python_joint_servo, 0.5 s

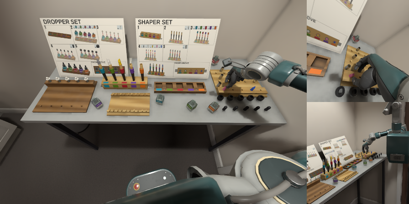R joints 66 99 -80 113 54 -56 64, 431 -497 73, 0 0 -100, 82 -58 0, 23, tips 15 28 124, 24 66 126, 6 66 125, -10 40 66, -22 39 60. Torso joints 647. Base. Camera 120 -23 536, 54 -14 -83, -25 -97 0
arm.servo_j([1.159, 1.732, -1.391, 1.979, 0.943, -0.973, 1.125])
arm.gripper.move(0.023)
arm.move_thumb(0.015, 0.028, 0.124)
arm.move_index(0.024, 0.066, 0.126)
arm.move_middle(0.006, 0.066, 0.125)
arm.move_ring(-0.010, 0.040, 0.066)
arm.move_little(-0.022, 0.039, 0.060)
torso.move(0.647)
base.move(0.000, 0.000, 0.000)

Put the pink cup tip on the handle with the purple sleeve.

arm.servo_j([1.121, 1.712, -1.434, 1.961, 0.881, -0.916, 1.183])
arm.gripper.move(0.017)
arm.move_thumb(0.015, 0.031, 0.124)
arm.move_index(0.023, 0.062, 0.125)
arm.move_middle(0.006, 0.063, 0.125)
arm.move_ring(-0.010, 0.041, 0.066)
